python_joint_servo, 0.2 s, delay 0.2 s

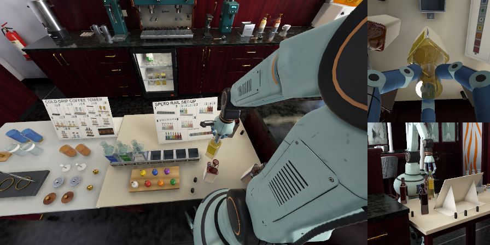R joints 22 -3 139 4 36 25, 278 -111 1029, 5 -2 -100, 65 -76 4, 21, tips 0 -19 145, 16 10 145, -16 8 145. Torso joints 304. Base. Camera 41 179 1552, 58 -26 -77, -41 -91 0
arm.servo_j([0.382, -0.052, 2.421, 0.069, 0.628, 0.432])
arm.gripper.move(0.021)
arm.move_thumb(0.000, -0.019, 0.145)
arm.move_index(0.016, 0.010, 0.145)
arm.move_middle(-0.016, 0.008, 0.145)
torso.move(0.304)
base.move(0.000, 0.000, 0.000)

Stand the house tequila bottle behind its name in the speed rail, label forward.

arm.servo_j([0.071, -0.230, 2.439, 0.015, 0.606, 0.552])
arm.gripper.move(0.006)
arm.move_thumb(0.000, 0.007, 0.130)
arm.move_index(-0.016, -0.010, 0.120)
arm.move_middle(0.015, -0.008, 0.122)
